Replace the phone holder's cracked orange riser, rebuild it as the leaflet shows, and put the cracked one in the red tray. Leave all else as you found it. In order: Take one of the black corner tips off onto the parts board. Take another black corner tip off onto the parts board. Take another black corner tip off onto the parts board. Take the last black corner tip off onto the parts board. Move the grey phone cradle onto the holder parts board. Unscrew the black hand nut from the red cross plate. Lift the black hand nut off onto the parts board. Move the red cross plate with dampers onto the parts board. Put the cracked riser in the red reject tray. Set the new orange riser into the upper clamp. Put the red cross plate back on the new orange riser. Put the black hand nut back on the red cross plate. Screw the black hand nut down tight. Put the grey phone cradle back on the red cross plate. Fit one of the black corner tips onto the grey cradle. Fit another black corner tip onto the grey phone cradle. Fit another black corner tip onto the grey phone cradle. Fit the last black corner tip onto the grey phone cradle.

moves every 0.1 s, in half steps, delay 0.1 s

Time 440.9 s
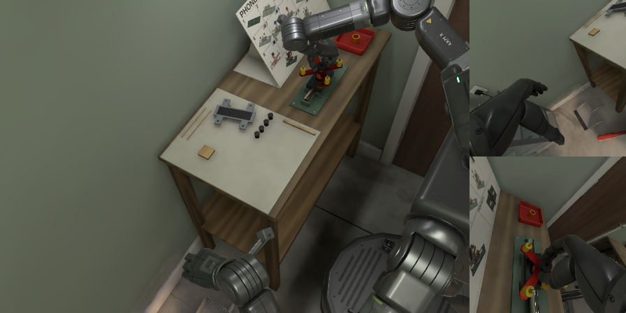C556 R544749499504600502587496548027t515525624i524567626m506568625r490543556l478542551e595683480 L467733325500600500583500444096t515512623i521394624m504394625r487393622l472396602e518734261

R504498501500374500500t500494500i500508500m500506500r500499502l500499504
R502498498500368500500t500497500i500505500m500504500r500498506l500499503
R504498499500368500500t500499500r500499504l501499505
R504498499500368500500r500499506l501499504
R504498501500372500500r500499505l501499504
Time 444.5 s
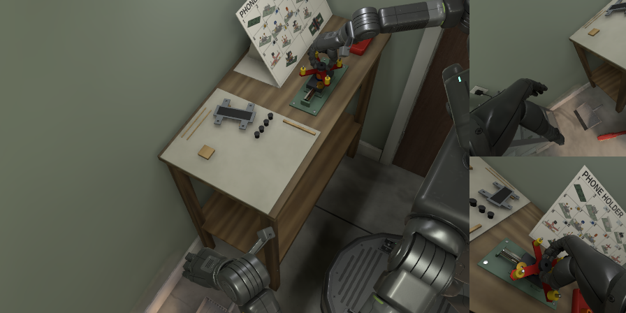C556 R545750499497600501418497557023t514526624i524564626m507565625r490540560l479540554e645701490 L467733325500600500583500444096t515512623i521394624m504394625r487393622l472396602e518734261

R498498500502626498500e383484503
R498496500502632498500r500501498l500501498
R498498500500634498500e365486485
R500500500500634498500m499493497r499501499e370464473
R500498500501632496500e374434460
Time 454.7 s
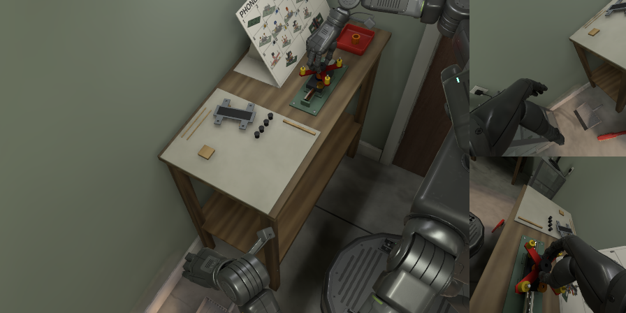C556 R544749499497600498421496438025t515525625i524565626m506566626r490540566l479539560e635704492 L467733325500600500583500444096t515512623i521394624m504394625r487393622l472396602e518734261

R502500500500572500500t502519494i499494497m499494496r500500497l500500497
R502498498500588500500t503524492i499489496m499490496l501500497
R501496496500588502500t504521493r500500497l501501497
R501496496500586502500t505522493i498487496m500490497r500500497
R498496498500586500500r500500497l500500498
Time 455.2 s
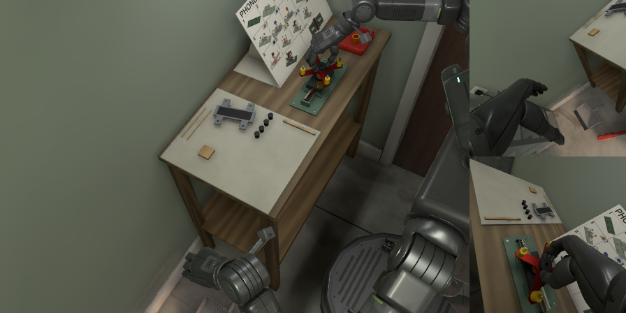C556 R545750499497600500400497493022t513529623i524566625m506566624r490540562l479540556e645703490 L467733326500600500583500444096t515512623i521394624m504394625r487393622l472396602e518734261

R498496498500586500500r500500497l500500498
R498496498500578502500l500500498
R498496498502564502500m500491497r500501497l500501498
R498496500502554500500
R498496500502556500500
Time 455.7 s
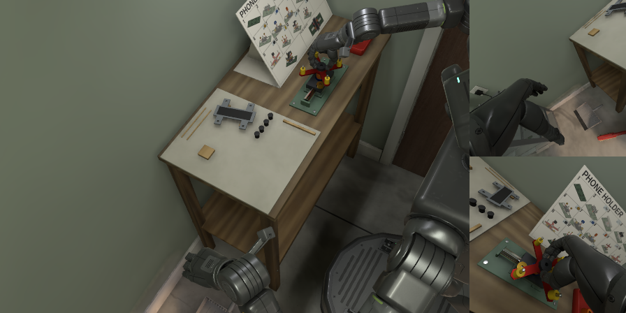C556 R545750499497600502416496554022t513528624i524566625m506565624r490541558l479540553e647701490 L467733325500600500583500444096t515512623i521394624m504394625r487393622l472396602e518734261

R498496500500558500500t507523493r499501499l500501499
R498496500500560500500e451488504
R498496500500560498500
R498496500500560498500t507523492r500501499l500501499
R498496500500560500500
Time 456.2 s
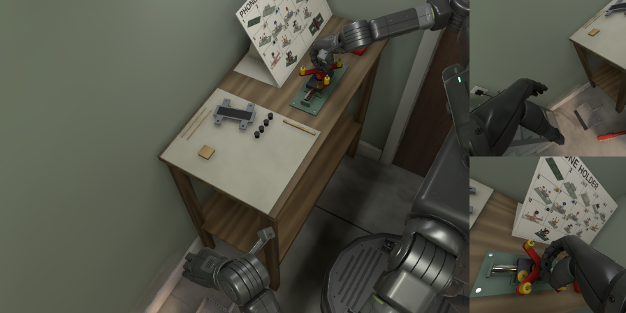C556 R545750499498600503450496587022t513528624i524566625m506565624r490542557l478542552e637700491 L467733325500600500583500444096t515512623i521394624m504394625r487393622l472396602e518734261

R500496500500560500500
R500496500502560498500
R500496500500560498500e432492493
R500496502500562498500
R500496502500562500500
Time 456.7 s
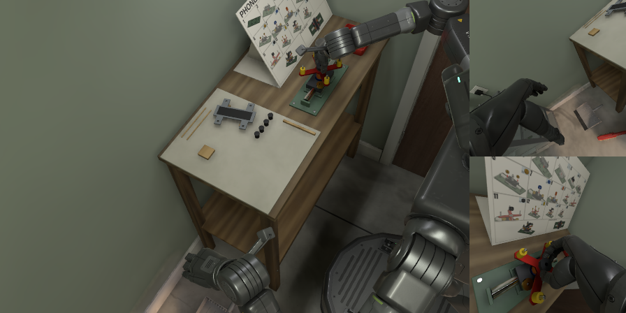C556 R544750499500600503497497600022t513529624i524566625m506565625r490542556l478542551e624700491 L467733325500600500583500444096t515512623i521394624m504394625r487393622l472396602e518734261

R500498502500562498500e441492488
R502498500500560498500e440476484
R502496500500560498500t509523492r500501500e444468483
R502496502500562500500e446468481
R502496502500554500500e454472482
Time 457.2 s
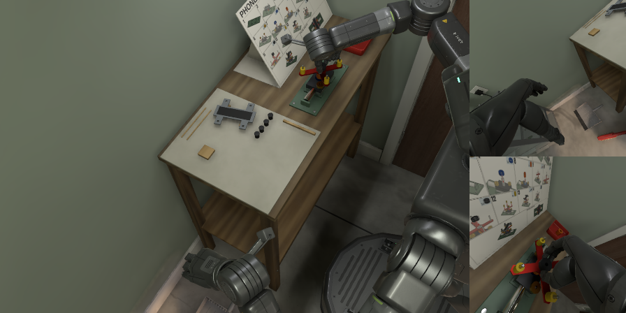C556 R544750499501600503545496589022t512529624i524565625m506566625r490543556l478542551e610696488 L467733325500600500583500444096t515512623i521394624m504394625r487393622l472396602e518734261

R502498500500492500500e508506503
Re521514509
Rt510523492i497487496m499490496
R502498502500500500500
hold
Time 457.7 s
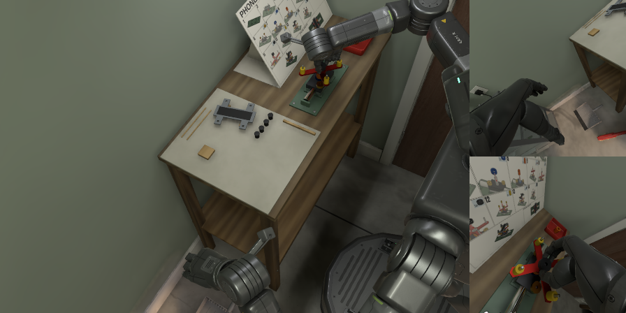C556 R544750498501600503546496589022t515529624i524566625m506565624r490543556l478542551e609695488 L467733325500600500583500444096t515512623i521394624m504394625r487393622l472396602e518734261

hold
R502498500500506500500
R502498500500510500500e492494497
R502498500500512500500e487486494
R500498502500514500500
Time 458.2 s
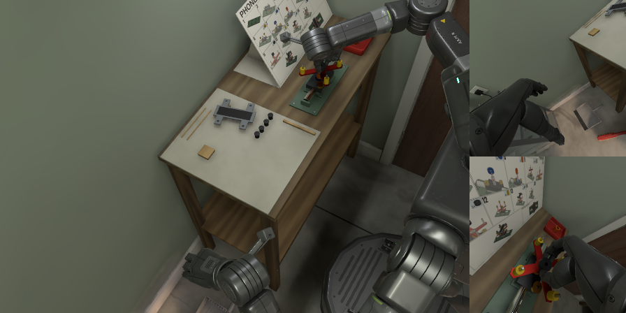C556 R544750498501600504550496587022t514529624i523566625m506565624r490543556l478542551e608695488 L467733325500600500583500444096t515512623i521394624m504394625r487393622l472396602e518734261

R502498502500514500500e487488494
R502498500498512500500e489488495
R502498500500510500500
R502498502500508500500
R502498500500506500500e491490495
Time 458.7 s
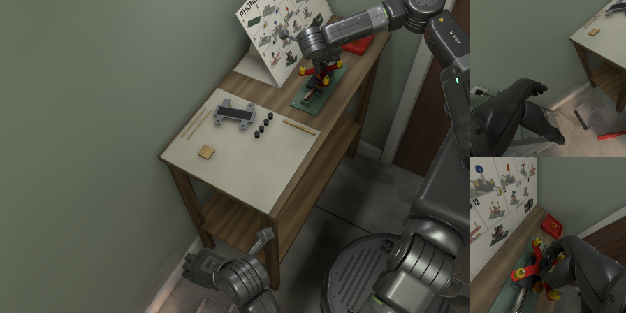C556 R544750498502600503557496582022t513529624i523566625m506565624r490543556l478542551e606692486 L467733325500600500583500444096t515512623i521394624m504394625r487393622l472396602e518734261

R502498500500500500500e500500500
hold
hold
hold
hold
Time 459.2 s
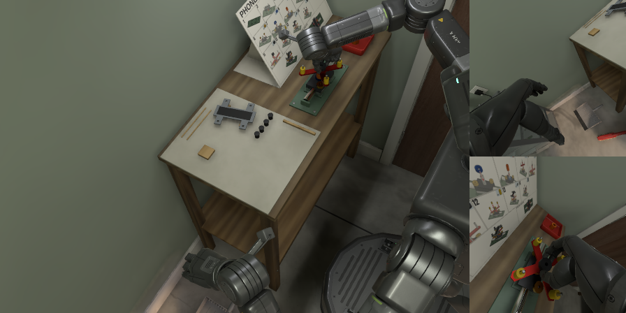C556 R544750498502600503557496582022t513529624i523566625m506565624r490543556l478542551e606692486 L467733325500600500583500444096t515512623i521394624m504394625r487393622l472396602e518735261

R502498500500500500500t508520494i498488497m500492497
Rt504508498i499495499m500497499e498490498
Rt500499500i500501500m500501500
Rt500499500e497482496
Rt501499500i500502500m500501500
R502496500t501498500i500502500m500502500
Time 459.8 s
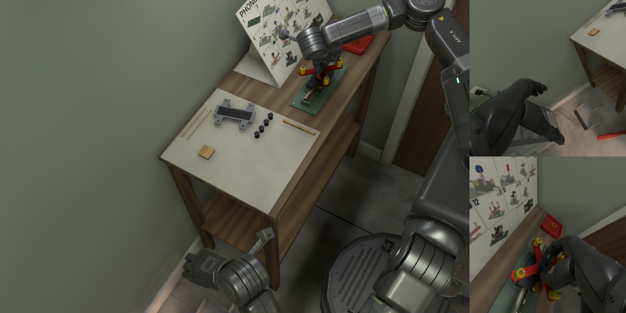C556 R544750498502600503557496582026t512527624i524568625m506567625r490543556l478542551e606690486 L467733325500600500583500444096t515512623i521394624m504394625r487393622l472396602e518734261

R502482500t501495500i500504500m500504500e501480496
R502466500t501490500i500509500m500510500r500500503l500500503e499462492
R502454500i500507500m500508500r500499504l500499504e502454488
R504454501t501495500m501505500r500498507l501497506e504456488
R504470501r500499504l501498503e503472492
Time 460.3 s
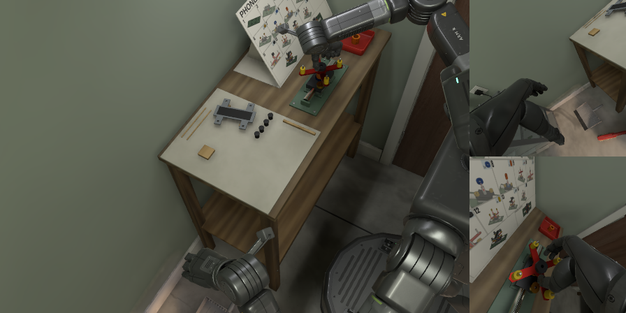C556 R544744499502600504557496582044t514517624i524577625m506577625r490542559l478541554e606683484 L467733325500600500583500444096t515512623i521394624m504394625r487393622l472396602e518734261

Rr500500503l500500502
Rr500500502l500500502
hold
Rr500500502
Rt501499501i500502501m500499500r500500501
Rt500493502i498509502m499490497
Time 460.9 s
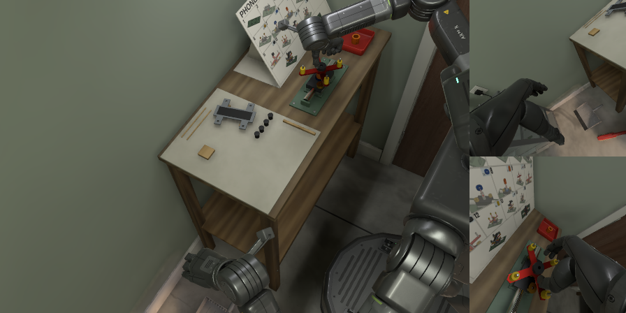C556 R544741499502600503557496582046t514516624i524577625m506577625r490541565l478540559e606680483 L467733325500600500583500444096t515512623i521394624m504394625r487393622l472396602e518734261

Rt500484501i495518501m498475480
Rt500477499i494523498m499470461r500499501
Rt501480497i494518496m501481462l501499501
Ri496509497m501493476
Rt500495499m501499489
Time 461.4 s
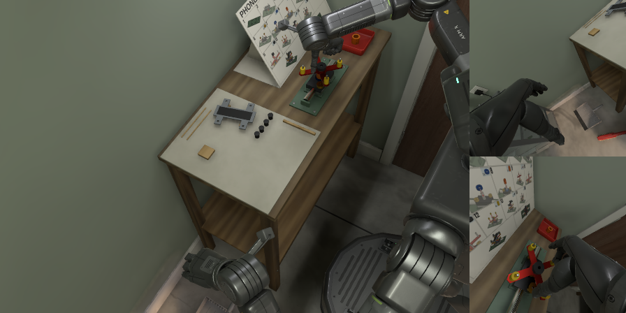C556 R544741498502600503557496582068t515491624i516603625m506545583r490540566l479539559e606680483 L467733325500600500583500444096t515512623i521394624m504394625r487393622l472396602e518734261

Rm501499494
Rm500500496
hold
hold
R493478495502500502500t500505501i500499500
R475462489503496506500t500511502i500493501e488470484
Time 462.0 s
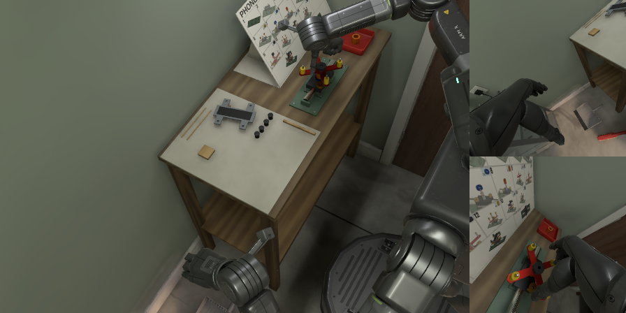C556 R544741498502600503557496582070t515488623i515603625m506544574r490540566l479539560e606680483 L467733325500600500583500444096t515512623i521394624m504394625r487393622l472396602e518734261

R445458475506492515500t500514501i500489500e471462474
R420472464510488519500t500506501i500498500r500500499e453474470
R403486455511484524500t500499499i500507498r499500500e444488469
R397496455513484526500t500502500i500503499r499500500
R397498457513484526500i500498499r500500501
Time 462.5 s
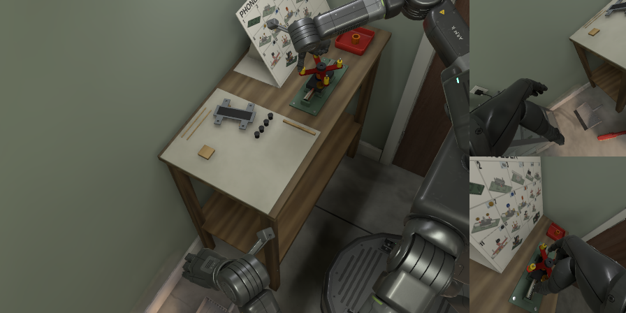C556 R529735492490599509551498586055t515500625i515596626m506544574r490540566l479539560e598674478 L467733325500600500583500444096t515512623i521394624m504394625r487393622l472396602e518734261

R399500457513484526500i500496500r501500500
R399500455511482526500t500502500i500496500
R399502455511482526500t500509500i500490501m500500499r500500499l500500499
R399508457511484526500t500500499i500499500m500499500l500501500
R403520457511486524500t500505500i500495500
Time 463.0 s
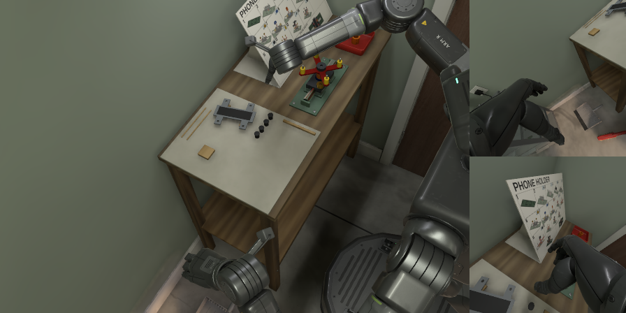C556 R503735482468594516539498592046t515505625i515589626m506544574r490540566l479539559e583677470 L467733325500600500583500444096t515512623i521394624m504394625r487393622l472396602e518734261

R410544462508490517500t500496500i500503500m500500501l500500501
R421564468504494513500i500502500r500500501
R433582473e442562450
R443590477501498504500e446564447
R456580480
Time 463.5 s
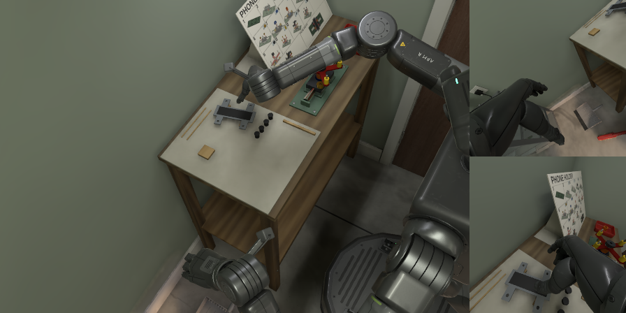C556 R480746473455588518533497595048t515504625i515590626m506544575r490540566l479539560e568689459 L466733325500600500583500444096t515512623i521394624m504394625r487393622l472396602e518734261

R468562486
R485532494
R496512499
hold
hold
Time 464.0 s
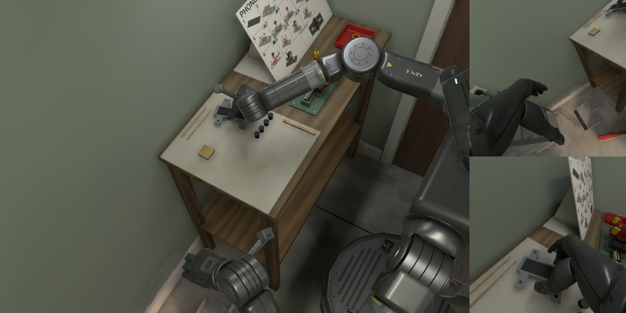C556 R473759470455587518532497595048t515504625i515590626m506544575r490540566l479539560e561699451 L466733325500600500583500444096t515512623i521394624m504394625r487393622l472396602e518734261

hold
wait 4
R504496502
hold
hold
hold
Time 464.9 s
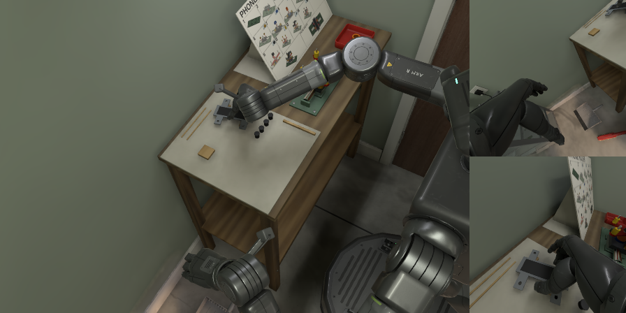C556 R473759470455587518532497595048t515504625i515590626m506544575r490540566l479539560e562699451 L467733325500600500583500444096t515512623i521394624m504394625r487393622l472396602e518734261

R502514502t500501500
R502532502502502498500t500507500i500494500
R502544502t500511500i500490500e491544489
R502540502t500510500i500490500e497546496
R504524502t500510500i500490500e500532500
R504508501t500509500i500488500
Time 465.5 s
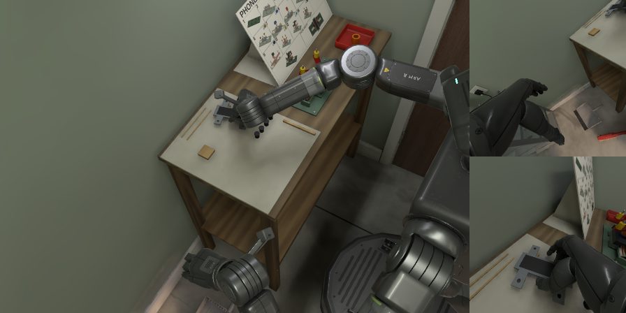C556 R473767471456588519533496594034t515513625i515581626m506544575r490540566l479539560e561705450 L466733325500600500583500444096t515512623i521394624m504394625r487393622l472396602e518734261

Rt500509500i500494500
Rt500499499i500497499
Rt501505499i501491498m500500499r500500499l500500499
Rt501511498i502484497m500500497r500500497l501500497
Rt501518496i502483496
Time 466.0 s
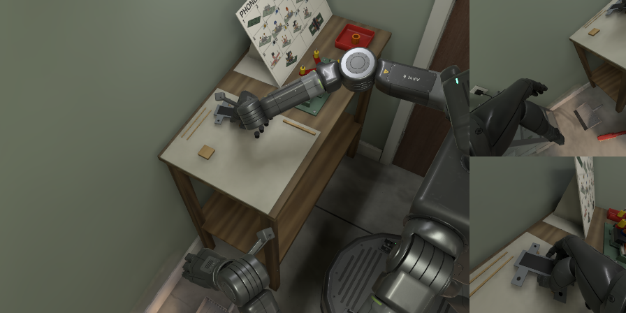C556 R473768471456588519533496594026t515518624i515573625m506544574r490540566l478539560e561707450 L467733325500600500583500443096t515512623i521394624m504394625r487393622l472396602e518734261

Rm500500497r500500497l501501497
Rt501519496i501483496m500500497r500500497l501500497
R504494501m500500497r500500497l500500498
R504474501m500500497r500500497l500500498
R506448503
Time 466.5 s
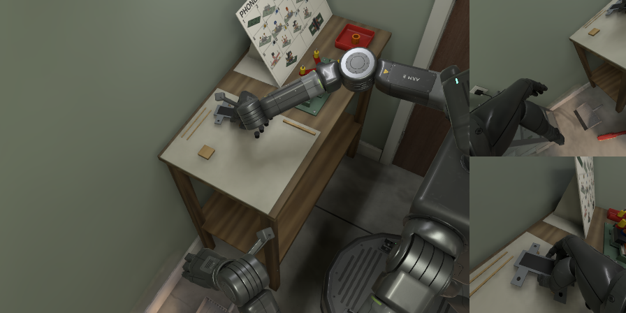C556 R473768471456588519533496594024t515519624i515572625m506544569r490540561l479539555e561707450 L467733325500600500583500444096t515512623i521394624m504394625r487393622l472396602e518734261

R513418506m500500497r500501497l500501498
R527398511
R536390515m500500497l500501498
R546392518i503482496r499501498
R562410522498504500500
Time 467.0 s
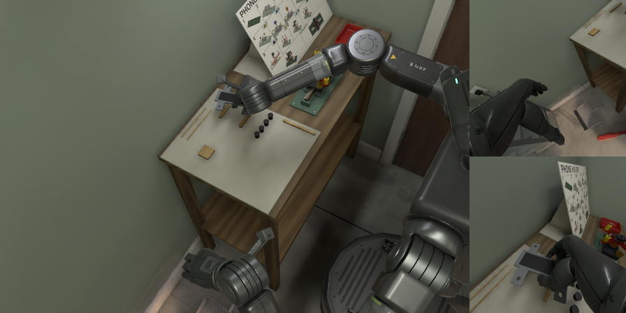C556 R477749472455587519533496594024t515519624i514572625m506544565r490541558l479541552e566696457 L467733325500600500583500444096t515512623i521394624m504394625r487393622l472396602e518734261

R581426530498508500500m500501498r500501499l500501499
R596456536500512500500e569456557
R608478542500514500500r500502499e572462555
R612494542500516498500e572474552
R612500542498518498500e574484550
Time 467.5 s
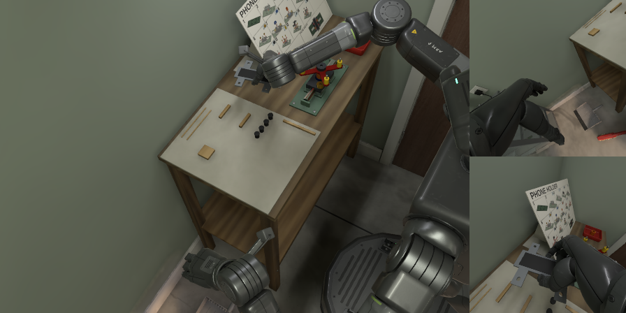C556 R496734480456587522539496592025t515519624i515572625m506545562r490542556l478542551e581684470 L467733325500600500582500443096t515512623i521394624m504394625r487393622l472396602e518735261

R612500542500518500500
R612502542500516500500
R614500543500516500500
R612500542498516498500e584500535
R610508542498516498500e587502531
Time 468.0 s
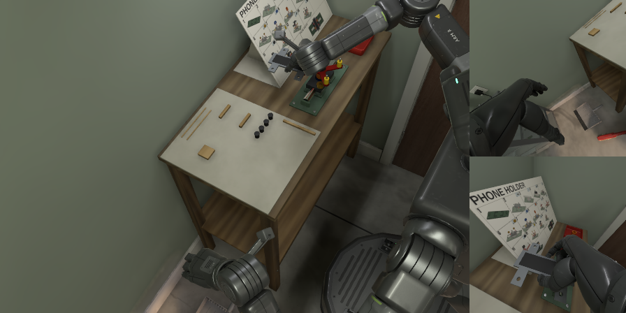C556 R523734490460587528551496586025t515519624i515572625m506545562r490543556l478542551e601682482 L467733325500600500583500444096t515512623i521394624m504394625r487393622l472396602e518735261

R604516539500516500500e583510527
R581532530500512500500e562518520
R554540521
R525528509
R510512503
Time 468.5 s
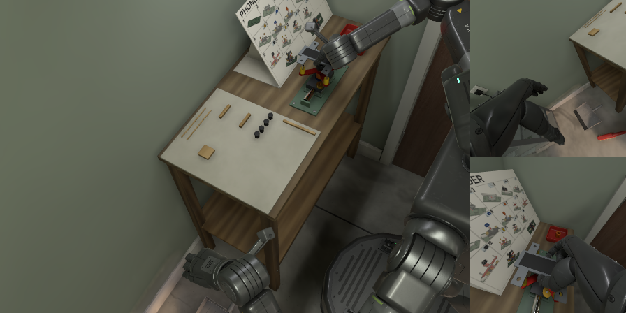C556 R544740498463587531560497580025t515519624i515572625m506545562r490543556l478542551e618685488 L467733325500600500583500444096t515512623i521394624m504394625r487393622l472396602e518735261

hold
hold
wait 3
R502500500500502500500
R500506502500504500500
R500510502500506500500
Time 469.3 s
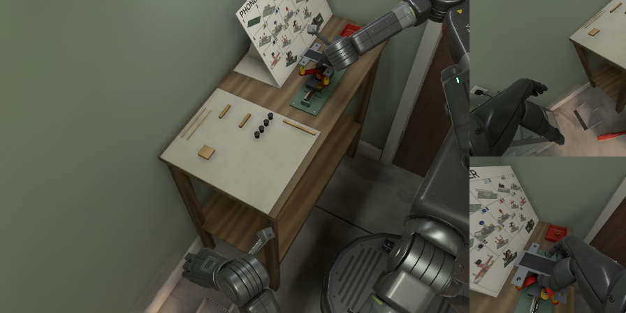C556 R545741498463588531560496580025t515519624i515572625m506545562r490543556l478542551e619686488 L467733325500600500583500444096t515512623i521394624m504394625r487393622l472396602e518734261

R502512502
R502510500
R502510500
R502510500
R502512500
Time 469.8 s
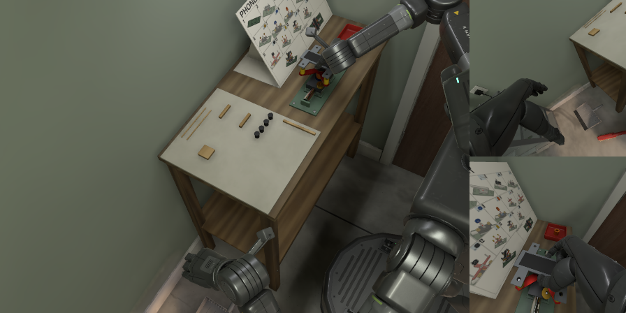C556 R545744499464588532562496578025t515519624i515572625m506545562r490543556l478542551e617687488 L467733325500600500583500444096t515512623i521394624m504394625r487393622l472396602e518734261

R502512500
R502510500
R502506500
hold
hold
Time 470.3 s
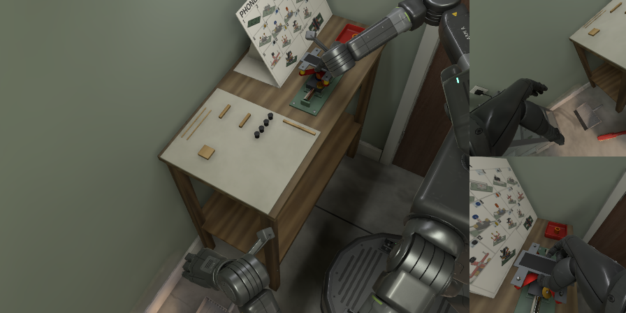C556 R545747499464588532562496578025t515519624i515572625m506545562r490543556l478542551e617689489 L467733325500600500583500444096t515512623i521394624m504394625r487393622l472396602e518734261

hold
Rt501510498i501490498
Rt500501500i500499500
Rt500499500i500501500
Rt500499500i500501500
Rt500498500i500502500
R502494500t500498500i500502500
R502474500t500493500i500508500m500499504r500499502l500499501
R502450500500500498500i500509500m500498507r500498506l501498505
R497438496501492496500m500498507r500499504l500499504e509470495
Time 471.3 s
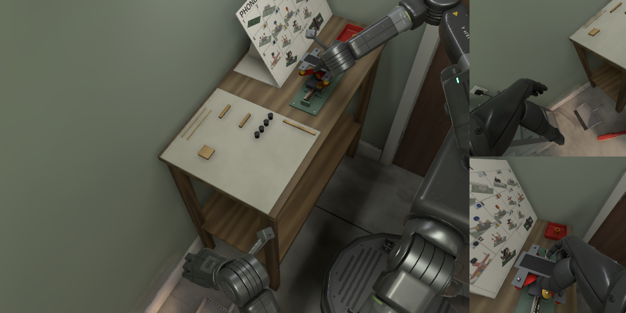C556 R545744499464588532562496578035t515512624i515580626m506544565r490542557l478541552e617688489 L467733325500600500583500444096t515512623i521394624m504394625r487393622l472396602e518735261

R489442491501482494500m500500506r500497504l501498504e507466493
R482460486503470490500m500501505r500498504l501498503
R480480485504464488500l501499503
R478490483504462486500r500500502
R478494483502462488500m500500501r500500502
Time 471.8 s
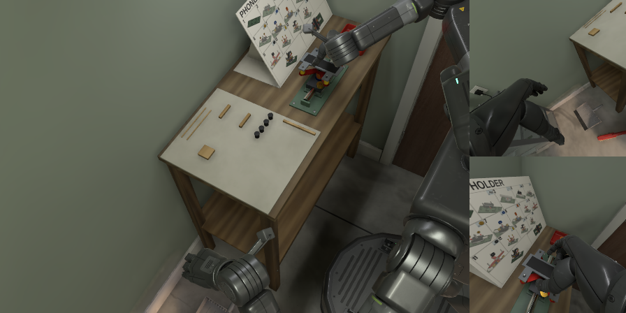C556 R541735496465590527544491589040t515509624i515584626m506543574r490539564l479538558e618682487 L467733325500600500583500444096t515512623i521394624m504394625r487393622l472396602e518735261

R476496483502462488500l500500501
R476496483504462488500r500501501
R476498483504460486500r500501501e504490499
R478498481504460486500
R478498483502462488500
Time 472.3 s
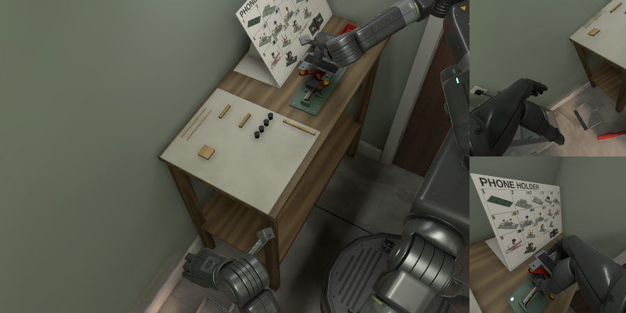C556 R535734491468593518512485598040t515509624i515584626m506543574r490540566l479539559e619681487 L467733325500600500583500444096t515512623i521394624m504394625r487393622l472396602e518735261

R476498483502462488500
R476498483502462488500
R476498483504462488500
R476498483504462488500 L502496500
R476496483504462488500e502492498
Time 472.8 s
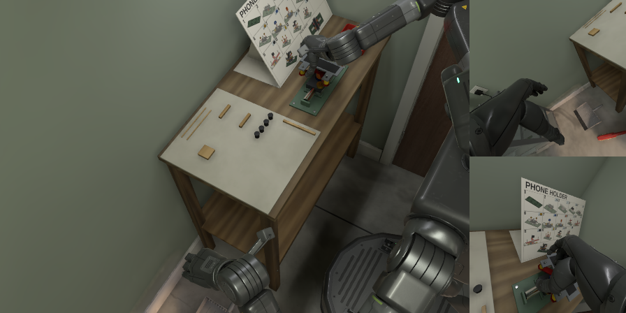C556 R529734486474596511479484596040t515509624i515584626m506543574r490540566l479539559e619680487 L467733325500600500583500444096t515512623i521394624m504394625r487393622l472396602e518734261

R476496481502462488500e499488496
R476498481502462488500
R476500481502462488500
R474502481504460488500
R472504480504462488500
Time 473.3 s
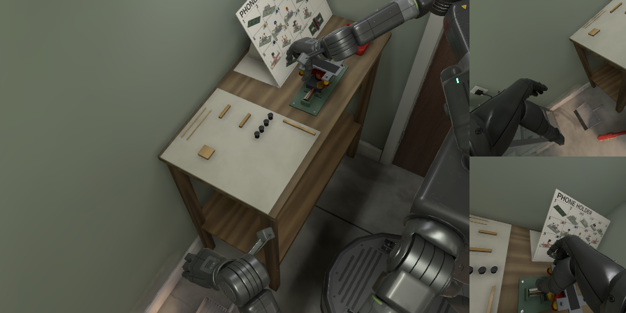C556 R523734481482598505447486584040t515509624i515584626m506543574r490540566l479539559e618679486 L467733325500600500583500444096t515512623i521394624m504394625r487393622l472396602e518734261

R471508478502462486500
R469512476502462486500
R465520473502462488500
R458540468503466490500e457506490
R452564462501472492500
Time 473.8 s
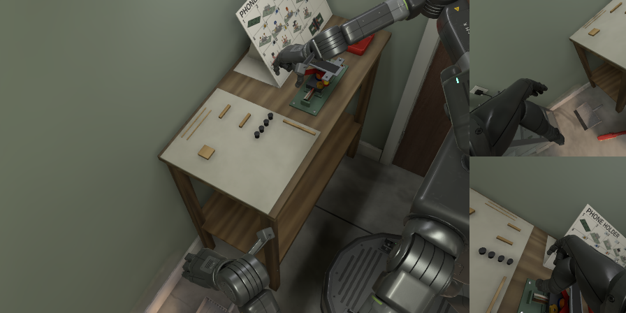C556 R515738476492600503422492563040t515509624i515584626m506543574r490540566l479539559e613680486 L467733325500600500583500444096t515512623i521394624m504394625r487393622l472396602e518734261

R451584459501482494500
R454592462
R462582469
R471564476e455530486
R486534486
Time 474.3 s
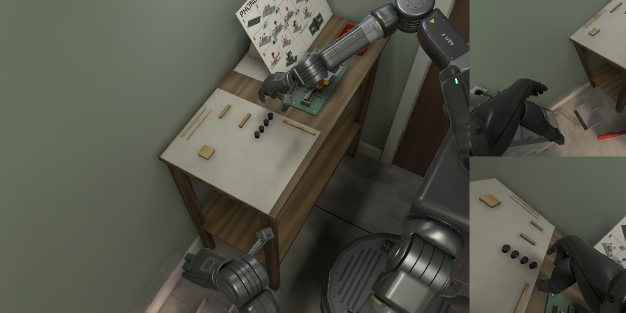C556 R503758467496600503416495554040t515509624i515584626m506543574r490540566l479539559e598687482 L466733325500600500583500444096t515512623i521394624m504394625r487393622l472396602e518734261

R497512494
hold
hold
hold
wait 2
R502512502t500505500i500496500
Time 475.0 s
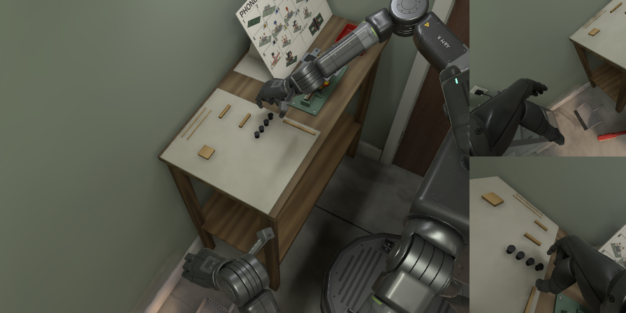C556 R502761465495600503416494554040t515509624i515584626m506543574r490540566l479539559e595689481 L467733325500600500583500444096t515512623i521394624m504394625r487393622l472396602e518734261

R501526504
R501536504t500505500i500496500
R500532502t500504500i500495500
R502522500t500503500i500495500
R502508500t500503500i500495500
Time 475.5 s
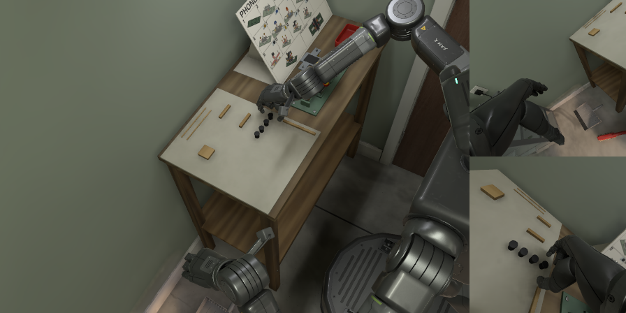C556 R502768466495600503416494554030t515515624i515578626m506543574r490540566l479539559e594693481 L466733325500600500583500444096t515512623i521394624m504394625r487393622l472396602e518734261

Rt500504500i500494500
Ri500494500
Rt500504500i500494500
Rt500505500i500494500
Ri500494500
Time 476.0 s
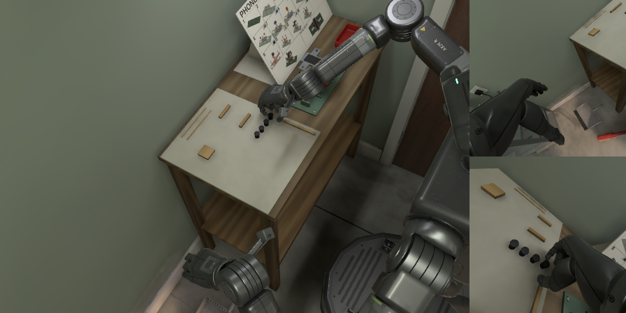C556 R502768466495600503416494554023t515518624i515569626m506543574r490540566l479539559e593694481 L467733325500600500583500443096t515512623i521394624m504394625r487393622l472396602e518734261

Rt500505500i500494500
Rt500506500i500494500
Rt500506500i500493500
Rt500507500i500493500
Rt500507500i501493500
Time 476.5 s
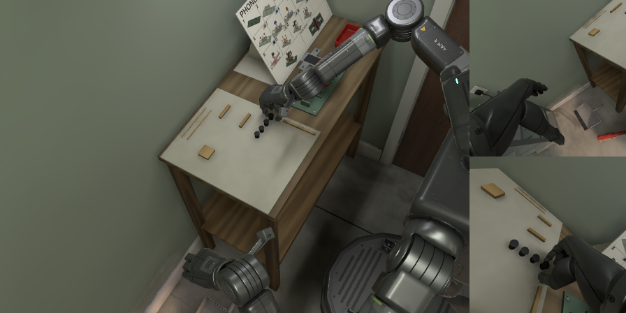C556 R502768466495600503416494554013t515523625i516559626m506543574r490540566l479539559e593694481 L467733325500600500583500444096t515512623i521394624m504394625r487393622l472396602e518734261

Rt500508499i501493499
Rt500508499i501494499
Rt500504499i500497499
R502496500t501509498i502491497m500500499r500500499
R502476500t501515496i502486494m500500497r500500497l501501498
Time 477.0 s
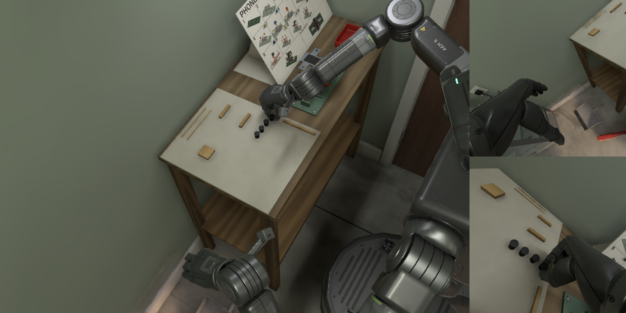C556 R502768466495600503416494554005t515528625i516554626m506543574r490540566l479539559e593694481 L467733325500600500583500444096t515512623i521394624m504394625r487393622l472396602e518734261

R504450502t502517495i503483493e510468499
R511420511t502517495m500500497r500500497l501500497e524454503
R518400518t502517495m500500497r500500497l500500498e534444504
R525392527m500500497r500500497l500500498
R530392532m500500497r500500497l500500498
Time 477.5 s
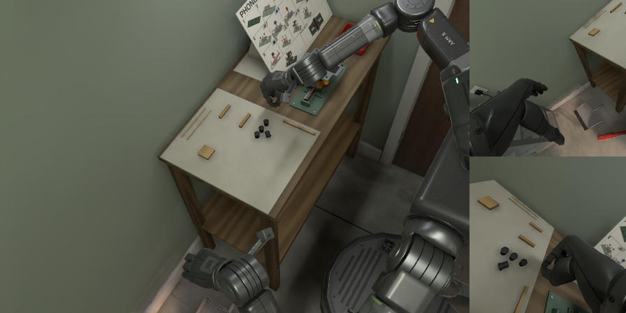C556 R504753468495600503416494554000t515536623i518546623m506544569r490540561l479539556e597686482 L467733325500600500583500443096t515512623i521394624m504394625r487393622l472396602e518734261

R530418534500500500500t500501501i499505502m500500505r500500505l500500504
R521454523t500502501
Rt500503501
Rt500504500
R502498500t500505500
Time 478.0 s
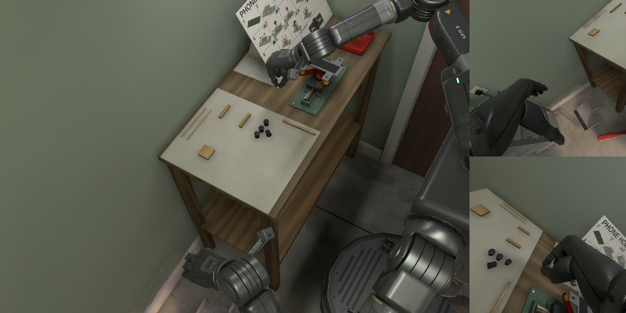C556 R508740474495600503416494554000t515537624i517551625m506543574r490540566l479539559e606680484 L467733325500600500583500444096t515512623i521394624m504394625r487393622l472396602e518734261

Rt501505500
Rt501505498i501494498
Rt501505498m500500497r500500497l500500498
hold
Rm500500497r500500497l500500497
